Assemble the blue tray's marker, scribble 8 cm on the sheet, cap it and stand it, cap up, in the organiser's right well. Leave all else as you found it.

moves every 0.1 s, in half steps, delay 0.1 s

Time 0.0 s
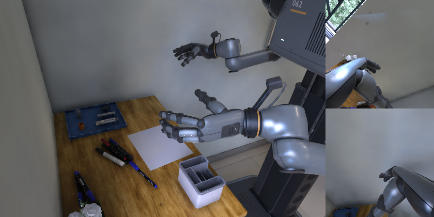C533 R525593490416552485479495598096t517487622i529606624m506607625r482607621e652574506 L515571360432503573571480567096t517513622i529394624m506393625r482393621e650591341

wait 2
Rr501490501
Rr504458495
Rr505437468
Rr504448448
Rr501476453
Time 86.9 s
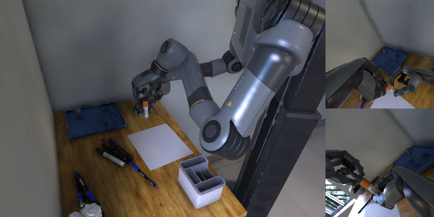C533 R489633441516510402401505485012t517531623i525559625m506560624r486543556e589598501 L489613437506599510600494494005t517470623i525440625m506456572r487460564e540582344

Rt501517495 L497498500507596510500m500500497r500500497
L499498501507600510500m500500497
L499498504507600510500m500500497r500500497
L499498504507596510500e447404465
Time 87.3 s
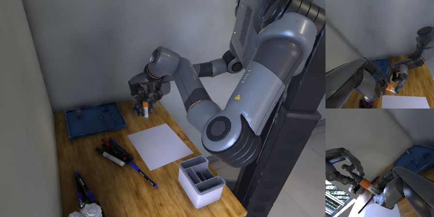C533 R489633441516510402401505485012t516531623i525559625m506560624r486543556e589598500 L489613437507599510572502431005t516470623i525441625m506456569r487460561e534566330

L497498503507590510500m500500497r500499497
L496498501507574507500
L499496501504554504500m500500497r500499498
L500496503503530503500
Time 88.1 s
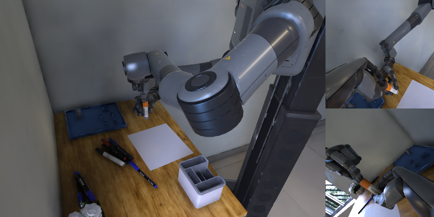C533 R489633441516510402401505485012t516531623i525559625m506560624r486543556e589598500 L488613438506599511511510401006t517470624i525440625m506455564r486458556e522549329

Lm500501503r500501503
L500498500500502500500m500501503r500501503
L501498499500508500500m500500502
L501498499501514501500
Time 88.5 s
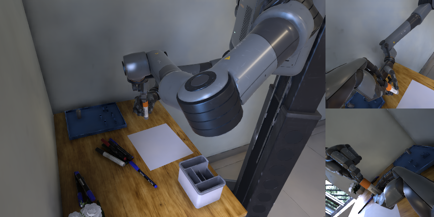C533 R489633441516510402401505485012t516531623i525559625m506560624r486543556e589598500 L488613438506599511509510401006t517471623i525440625m506456567r487459560e522549330

L500498500501520501500
L499498501501526501500
L499498501501530504500
L500498500501532504500
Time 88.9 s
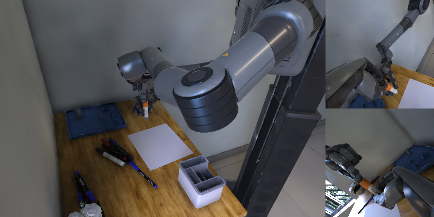C533 R489633441516510402401505485012t516531623i525559625m506560624r486543556e589598500 L488613438506599511493511401006t517470623i525440625m506456568r487459560e519548332

L500498500501534504500
L501498501501536504500
L501498501500538503500
L500498503503538503500
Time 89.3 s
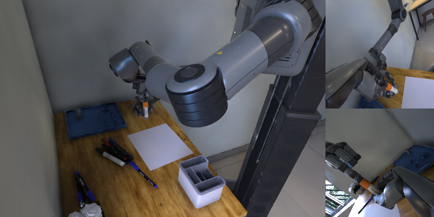C533 R489633441516510402401505485012t517531623i525559625m506560624r486543556e589598500 L488613438506599511467512406006t517470623i525440625m506456568r487459560e516549336

L500498503503536503500m500500501r500500501
L500498500501536504500
L500498500501536504500
Rt503517494 L501498501501536504500
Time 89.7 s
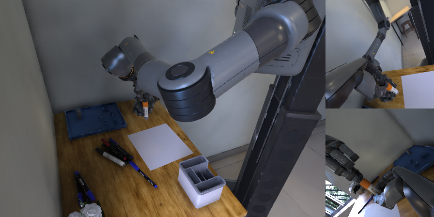C533 R489633441516510402401505485012t517531623i525559625m506560624r486543556e589598500 L488613439506599511439513422006t517470623i525440625m506456569r487459561e513550342

L501500501501536504500e479496530
L501500501500536503500
L501498501500536503500
L500500500501536504500
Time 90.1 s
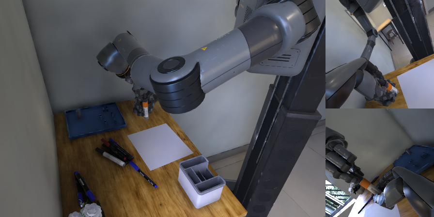C533 R489633441516510402401505485012t517531623i525559625m506560624r486543556e589598501 L489613439506599511422512439006t517470623i525440625m506456569r487459561e509550349

L501500499501536504500
L503500500501536504500
L501498501501536504500
L501498501501536504500i500504499
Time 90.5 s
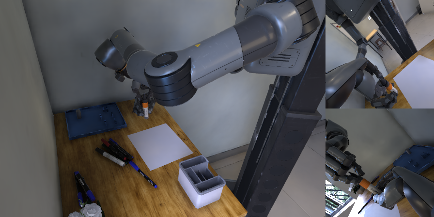C533 R489633441516510402401505485012t518531623i525560625m506559624r486543556e589598501 L489613439506599511408510463004t517469623i525441625m506456569r487459561e506550355

L501500501501534504500
L500500500501536504500i500504499e488488527
L501500499501536504500
Rt501516495m500496499 L503500500500530503500t500498500
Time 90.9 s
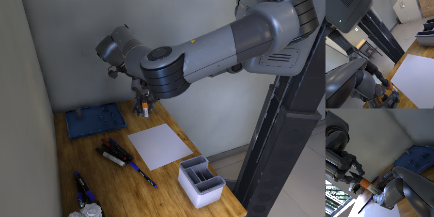C533 R489633441516510402401505485012t518531623i525560625m506559624r486543556e589598501 L489613439506599511401507490002t517468623i524442625m506456569r487459561e504549361

L501500501500520503500
L500500500500510503500i500503499
L500500500500504500500
Lt500498500i500503499
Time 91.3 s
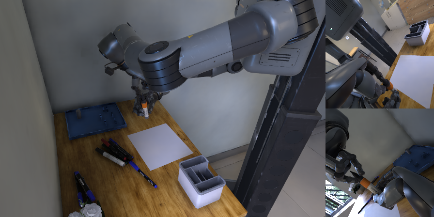C533 R489633441516510402401506485012t518531623i525561625m506559624r486543556e589598501 L489613439506599510400506503001t517467623i524443624m506456569r487459561e503548364

hold
hold
L499498499t500499500i500501500
L500496497t500501500i500499500
Rt500516495 Lt500502500
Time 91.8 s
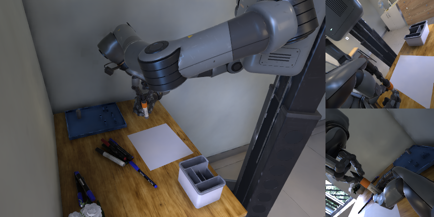C533 R489633441516510402401506485012t518531623i525561625m506559624r486543556e589598501 L489612439507599510400506503001t517466623i524442625m506456569r487459561e503548363

L500498500t500503500i500498500
Lt500503500i500498500
Lt500504500i500497500
Lt500506500i501492500m500500503r500501502
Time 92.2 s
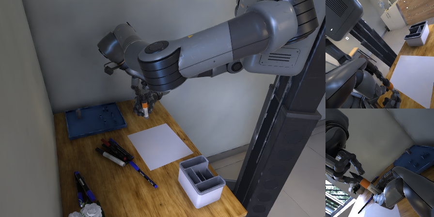C533 R489633441516510402401505485012t517531623i525560625m506560624r486543556e589598501 L489612439507599510400506503005t517470623i525440625m506456569r487459561e503548363

Li501491499m500500504r500501504
Li501491499m500500505r500501504
Rm500494497 Li500497500r500500503
Li500501501m500500502r500500502
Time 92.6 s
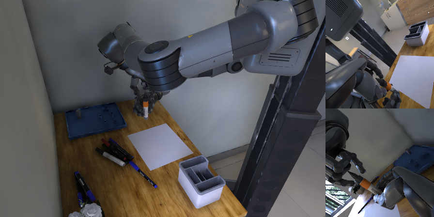C533 R489633441516510402401505485012t516531623i525560625m506561625r486543556e589598501 L489612439507599510400506503015t517474623i526430624m506456574r487460565e503548363

L498502493508486497500
L497506483518464493500m500500501r500500501
L495506482515438487500
L496502487504416482500e537512425
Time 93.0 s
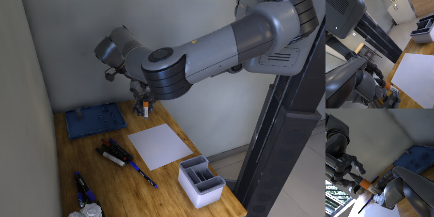C533 R489633441516510402401505485012t516531623i525560625m506560624r486543556e589598501 L488613437508597521406514470014t517475623i525432625m506456575r487460566e507551353

L497500494497404477500e540504424
L496500499494400477500t500501501
L499500499495412479500t500497501
L500500497497432483500t500496500
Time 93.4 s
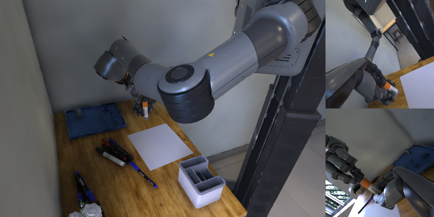C533 R489633441516510402401505485012t516531623i525560625m506560624r486543556e589598501 L488613436508597522444522420014t517475624i525432625m506456575r487460566e516552338

L499500499498458490500t500494500
Lt500495500
Lt500496500
L500500500500500500500t500495500
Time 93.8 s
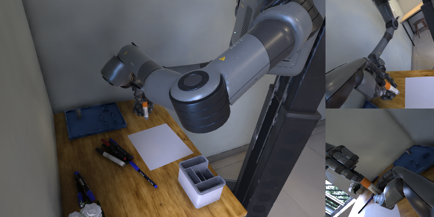C533 R489633441516510402401506485012t517531623i525560625m506560624r486543556e589598500 L488613436508597522460524411008t517468624i525432625m506456575r487460566e519551334

Lt500495500
hold
Lt500495500
Lt500495500
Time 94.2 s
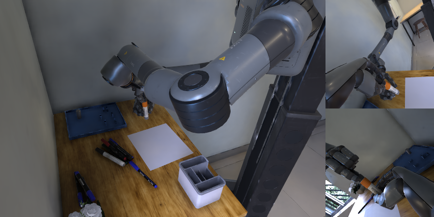C533 R489633441516510402401506485012t517531623i525560625m506560624r486543556e589598501 L488613436508597522461524411003t517463624i525432625m506456575r487460566e519551334

Lt500495500
Lt501498499i500504499
Lt501495498i499509498m500500498r500500498
L501500501500502500500t501493497i499512497m500500497r500500497
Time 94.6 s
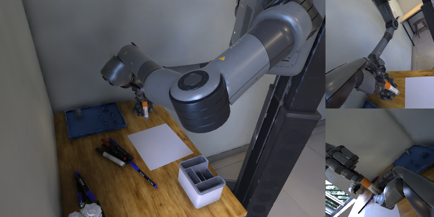C533 R489633441516510402401506485012t517531623i525560625m506560624r486543556e589598501 L488613436508597522460524411001t517462624i525433625m506456574r487460566e519551334

L500500503501508501500t501492497e492494506
L499500501501514504500t501491497m500500497r500500497e490496510
L497500500501518504500m500500497r500500497
L500500500501524504500m500500497
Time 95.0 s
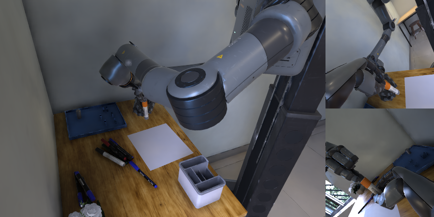C533 R489633441516510402401506485012t517531623i525560625m506560624r486543556e589597500 L488613436508597522452524416000t517461624i525433625m506456571r487459562e517551336

L501498501502530507500m500500497r500500497
L501498501503532508500
L500500500500488497500m500500497r500499497
hold
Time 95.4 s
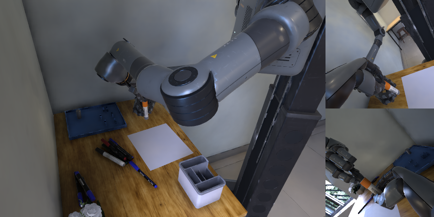C533 R489633441516509402401506485012t517531623i525560625m506560624r486543556e589597500 L488613437509597522446523419000t516461623i525434625m506456567r487459559e516552338

Lm500500497r500499498
hold
hold
L499500501499488496500m500499498r500499499
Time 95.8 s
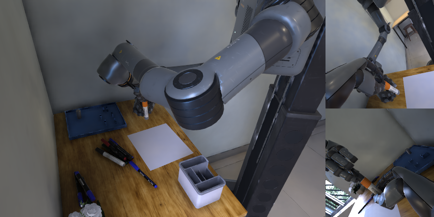C533 R489633441516509402401506485012t517531623i525560625m506560624r486543556e589597500 L488613437509597523448524418000t516461623i525434625m506456565r487458557e517552337

L500500497497474494500
L501498496497468494500
L500498497497466492500e514486477
L499500499498472493500
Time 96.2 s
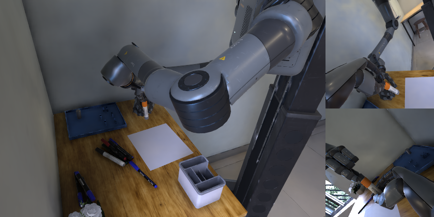C533 R489633441516510402401506485012t517531623i525560625m506560624r486543556e589597500 L488613436509597522468524408000t515461623i525434625m506455563r486457556e520550333

L497500500499480496500
L500500500500490497500
Lt504492497
hold
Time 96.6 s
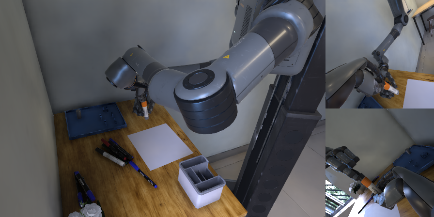C533 R489633441516510402401506485012t517532623i525561625m506560624r486543556e589597500 L488613436509597522476524406000t515461623i525435625m506455563r486457556e521549331

hold
hold
L499500501501504501500
L499500501500508503500
L499500501501514504500
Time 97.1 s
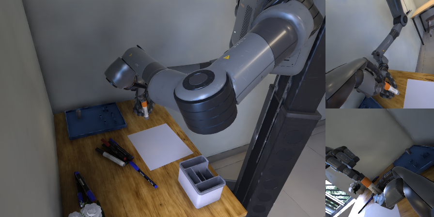C533 R489633441516510402401506485012t517532623i525561625m506560624r486543556e589597500 L488613436509597522472524407000t516461623i525435625m506455563r486457556e521550332

L500500500501520504500
L501500501502526507500
L499498501503532508500
L501498501502534507500
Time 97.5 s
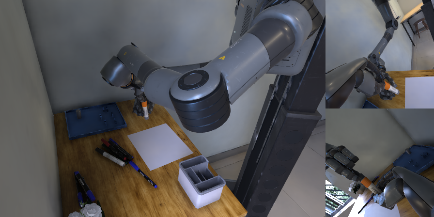C533 R489633441516510402401506485012t517532623i525561625m506560624r486543556e589597500 L488613436509597523452524416000t517461623i525435625m506455563r486457556e518551335

L501500501502536507500
L501500501503536508500
L501500501503536508500e479498527
L500500503503534508500
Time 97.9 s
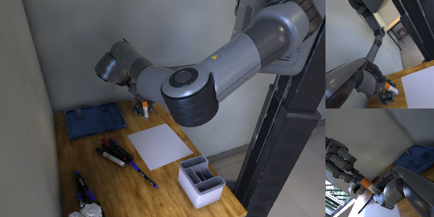C533 R489633441516510402401505485012t517531623i525560625m506560624r486543556e589597500 L488613436509597523429522433000t519461623i525435624m506455563r486457556e514552341

L499500501502532507500
L501500501500526506500
L501500501501518504500t498492498
L500500500501512504500
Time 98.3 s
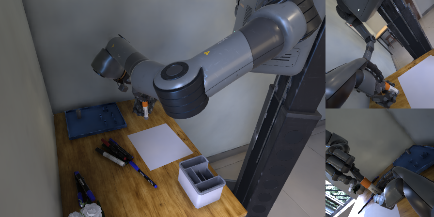C533 R489633441516510402401505485012t516531623i525560625m506560624r486543556e589597500 L488613437509597522419520446000t519461623i525436624m506455563r486457556e512552346

L500500500500510503500
L501500501500512503500
R500500500 L500500500500500500500
Li500505499
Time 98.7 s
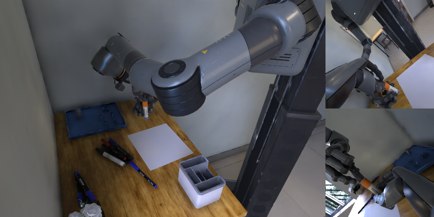C533 R489633441516510402401505485012t516531623i525560625m506560624r486543556e589597500 L488613436509597522416519450000t518460623i525438624m506454563r486457556e511552347

Rt503515495i499489496 Lt500492497i500505499
hold
hold
Li499505498
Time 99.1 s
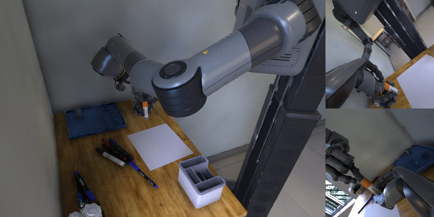C533 R489633441516510402401505485012t517531623i525560625m506560624r486543556e589597500 L488613436509597522416519449000t518460623i525439624m506454563r486457556e511552346

Lt500497499i500502499m500500502r500500502
L500498500t499508500i500496500m500502506r500501505
Lt499518500i501490501m500502510r500504507
Lt499520500i501490501m500501510r500502507
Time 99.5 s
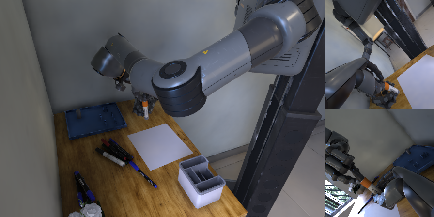C533 R489633441516510402401505485012t517531623i525559625m506560624r486543556e589597500 L488613436509597522416519449004t517466623i525435624m506456568r487459561e511552346

Lt500514501i501492501m500500507r500500506
Lt500506500i500497500m500499504r500499503
Lm500499504r500500502
hold
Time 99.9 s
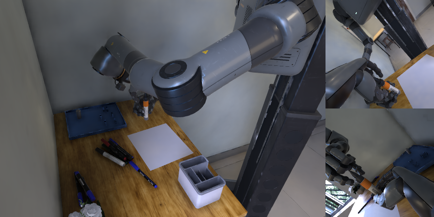C533 R489633441516510402401505485012t516531623i525559625m506560624r486543556e589597500 L488613436509597522416519449021t517479623i526428625m506456576r487460567e511552346

hold
L501502499m500500501
L501496499
L500490497m500501500
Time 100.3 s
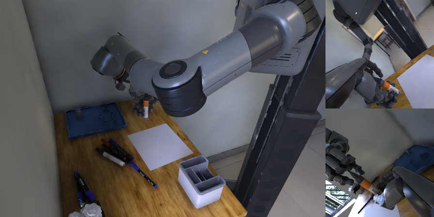C533 R489633441516509402401505485012t516531623i525559624m506560624r486543556e589597500 L488612436509597522416519449021t517479623i526428625m506456577r487460567e511552346

R500498500503500500500 L498474493m500501499
R501496499507498501500 L496456485m500501498
R503488494520494503500 L490452468494500506500m500500498
R501478487535490504500 L484460451487500513500
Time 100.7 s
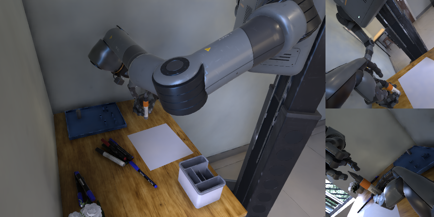C533 R489631441519520404402506482012t517531623i525559625m506560624r486543556e589597503 L486603431506598519416515448021t517479623i526428625m506456575r487460567e511548343

R501468482548484508500 L478484434480500520500e508460466
R501462479558480512500 L472512423475502526500e511462466
R503460477564480515500 L469542420472502526500
R503460477562482516500e465494516 L471562424471502527500
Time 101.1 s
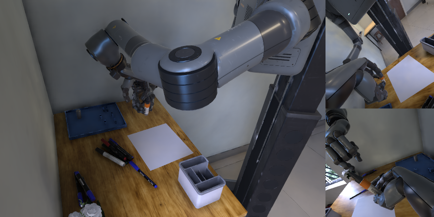C533 R490626437527556422404508472012t517531623i525559625m506560624r486543556e585594512 L480606416489599504415493448021t517479623i526428625m506456575r487460567e514541335

R503462477560482519500e459496505 L472572428472502526500
R503464477555482520500e449494501 L475574431476502524500
R503466477555480520500e442492499 L476576432480502520500
R504468476557480522500 L476576435485502516500
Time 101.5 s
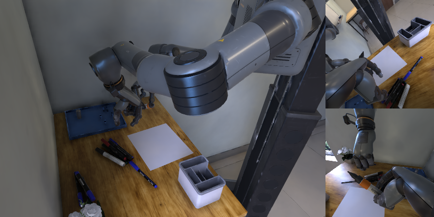C533 R490619433525587457408508462012t517531623i525559625m506560624r486543556e575593512 L473622400472595486417469453021t517479623i526428625m506456575r487460567e517542332

R505476474556480526500 L481560448489500511500
R507484476554480528500t504517495i500491497 L490538468493500507500
R510492476553480529500 L496518485
R510498476553478529500
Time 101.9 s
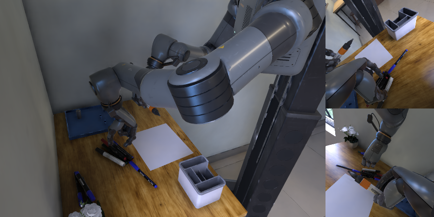C533 R491615429506600505413508451012t518531623i525559625m506560624r486543556e561591510 L470632391467592481419462455021t517479623i526428625m506456575r487460567e518545332

R510502476553478532500
R510504476553480535500
R511504474551480539500 L500500500
R511506477550480540500
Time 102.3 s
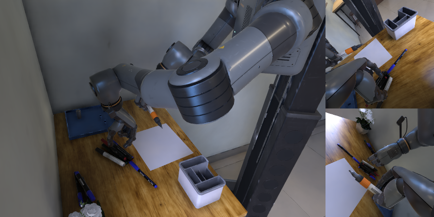C533 R492615425480590539419507442012t518531623i525560625m506560624r486543556e550587504 L470632391467592481419462455021t517479623i526428625m506456575r487460567e518545332

R511508480547482540500
R510510481547482540500
R508508486536486532500t501516495i500490497
R506504491523492522500
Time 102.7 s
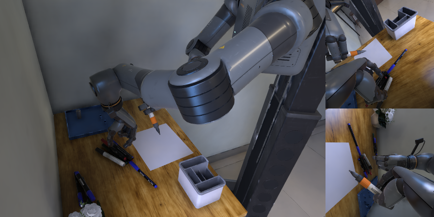C533 R493616422451562561425505434012t518531623i525560625m506560624r486543556e544585498 L470632391467592481419462455021t517479623i526428625m506456575r487460567e518545332

R504502496511496511500
R501502499
hold
hold
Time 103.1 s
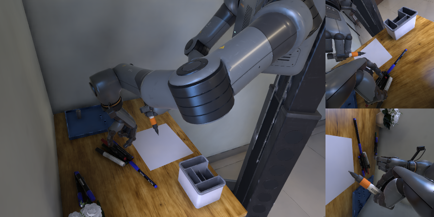C533 R493616422447557563426505433012t517531623i525560625m506560624r486543556e543585497 L470632392467592481419462455021t517479623i526428625m506456575r487460567e518545332

R500498500500500500500
hold
R500500500 L500500500
R500508500e493504502 L500508500e499508501
R500522500e493518502 L500522500e499522501
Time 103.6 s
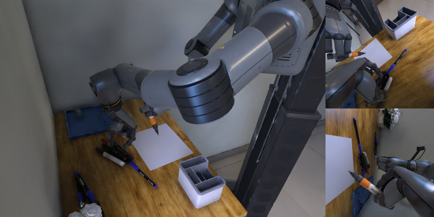C533 R493617421447557563426505433012t517531623i525560625m506560624r486543556e543585497 L470632391467592481419462455021t517479623i526428625m506456575r487460567e518545332

R500532500e497532500 L500534500e500534500
R500534500e500536500 L500534500e500534500
R500522500e500524500 L500522500e500522500
hold
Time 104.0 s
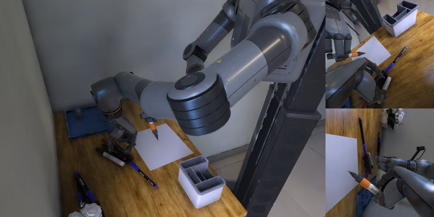C533 R493623421447557563426505433012t517531623i525560625m506560624r486543556e542591497 L470639391467592481419462455021t517479623i526428625m506456575r487460567e518552332

hold
hold
Lt512495501i501490501m500500504
Lt538477495i503472499m500492528r500502513
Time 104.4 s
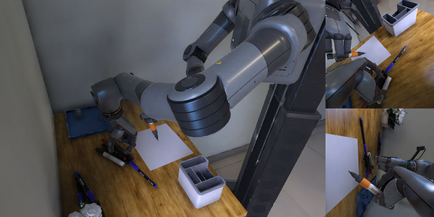C533 R493623422447557563426505433012t517531623i525560625m506560624r486543556e542591497 L470639391467592481419462455021t519479624i526426625m506456576r487460567e518552332

Lt551457480i505448487m500451549r499478544
Lt540441463i506444474m500407533r495428548
Lt506437456i505460475m500405502r491399517
Lt490457468m500440481r492416486
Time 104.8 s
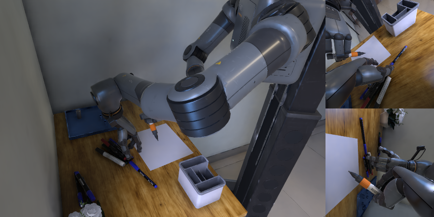C533 R493623422447557563426505433012t517531623i525560625m506560624r486543556e542591497 L470639391467592481419462455034t575420590i532365604m506373622r482397620e518552332

Lt484477485i501493492m500479485
Li500497496m500492492r499488489
Lm500494493
R501504499501500501500 L500506500t499499499i500499499
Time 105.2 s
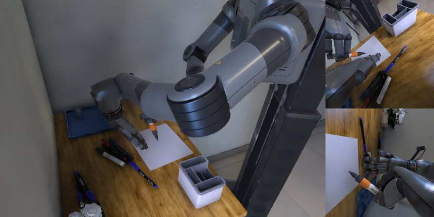C533 R493623422447557563426505433012t517531623i525560625m506560624r486543556e542591497 L470639391467592481419462455027t559397575i533358596m506350604r478356597e518552332

R500510497501500504500 L501512499
R500518494504500507500 L503520497499502501500t499499499
R498524493506502508500 L501526496
R500520494504502507500 L500524497t499500500
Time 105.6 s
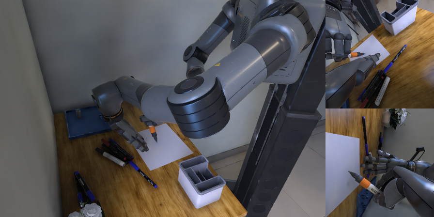C533 R493627421445552565425503434012t517531623i525560625m506560624r486543556e543592494 L470643391466592481419461456028t559397574i533357596m506347601r478356597e518554332

R501514496503500506500 L500518497
R500508500 L501512499
R500502500 L501508501
R500500500
